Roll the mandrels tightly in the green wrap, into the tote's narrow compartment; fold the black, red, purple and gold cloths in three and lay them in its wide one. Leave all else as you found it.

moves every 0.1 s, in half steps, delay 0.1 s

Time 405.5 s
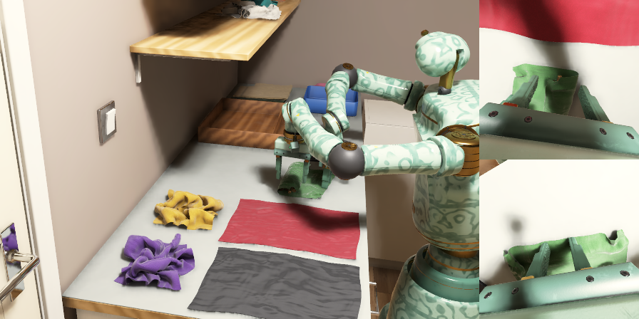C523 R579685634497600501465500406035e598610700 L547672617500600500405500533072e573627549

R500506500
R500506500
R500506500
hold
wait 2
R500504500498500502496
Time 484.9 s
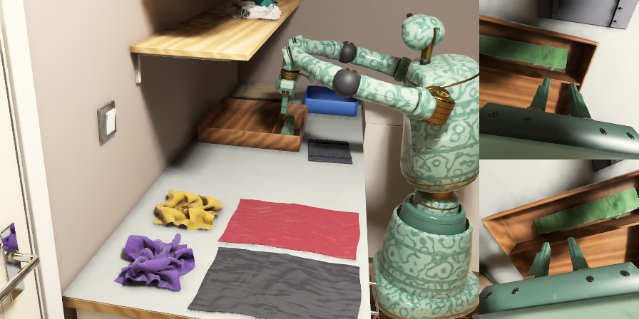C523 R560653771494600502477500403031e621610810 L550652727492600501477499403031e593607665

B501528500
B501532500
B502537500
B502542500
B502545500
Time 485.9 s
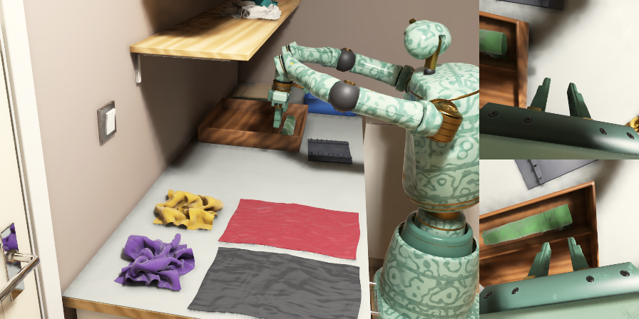C523 R549653728494600502478500403031e611610768 L539652684492600501477499403031e583607623

B503565500
B503568500
B502569501
B503571500
B503573500
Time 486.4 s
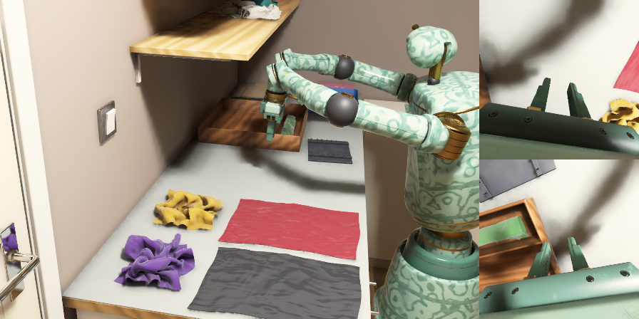C523 R541653693494600502478500403031e602610734 L531652649493600501477499403031e575607589

B503574500
B503575501
B503576500
B503576500
B503577500
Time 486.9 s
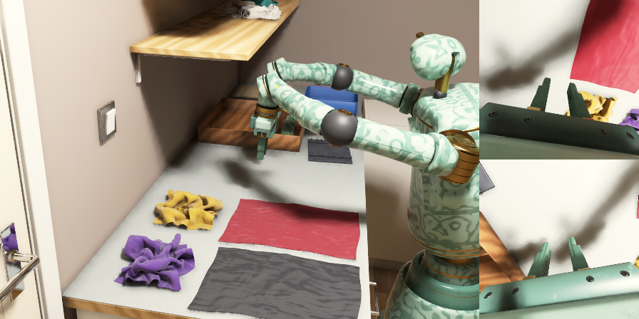C523 R532653654494600502478500403031e593610695 L522652610492600501477499403031e566607550

B503575501
B503575501
B503574500
B503573500
B503572500
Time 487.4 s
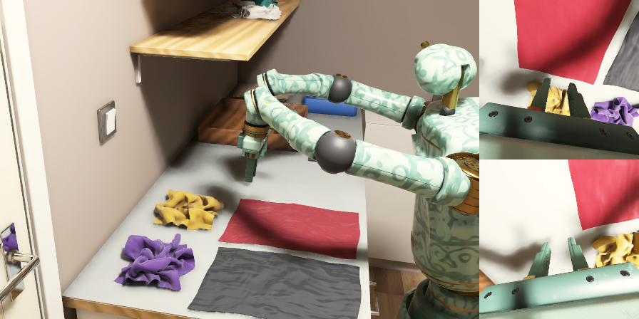C523 R523653615494600502478500402031e584610655 L513652571493600501478499403031e557607510

B503570500
B503567501
B503565501
B502562500
B502560500
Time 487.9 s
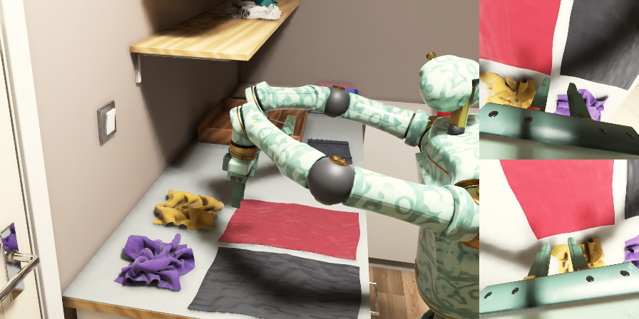C523 R514653578494600502478500402031e575610619 L504652534493600501478499403031e549607474

B502557500
B502553500
B502549500
B502545500
B502541500
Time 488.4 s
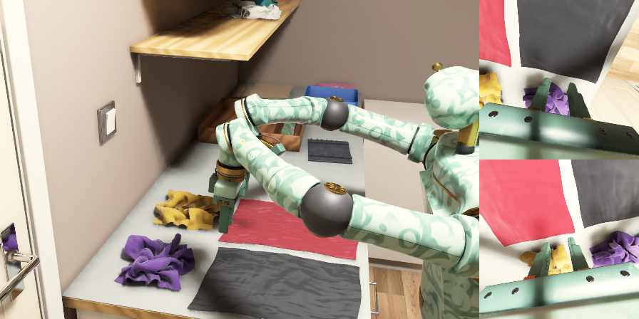C523 R508653549494600502478500402031e569610590 L498652505493600501478499403031e542607445

B502537501
B501533501
B501529500
B501524500
B501519500
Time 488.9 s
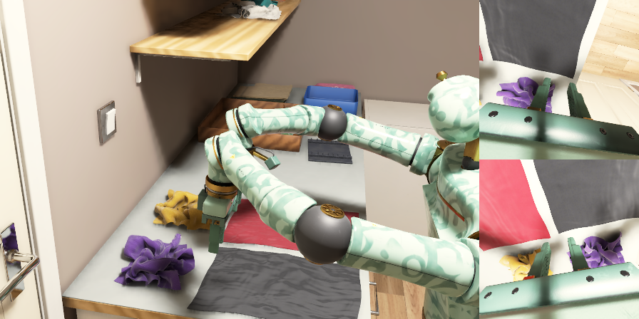C523 R503653530494600502478500402031e564610571 L494652486493600501478499402031e538607426

B501514500
B500509500
B500505500
hold
hold
